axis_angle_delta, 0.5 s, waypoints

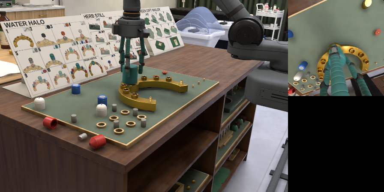R 601 151 96, -1 0 -100, 39 -92 0, 67. Base. Camera -81 1084 426, 51 -78 -35, -83 -56 4

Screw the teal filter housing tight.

position: 0.1 0.0 0.0; rotation: 0.01 0.00 1.00 63.1
base: 0.0 0.0 0.0
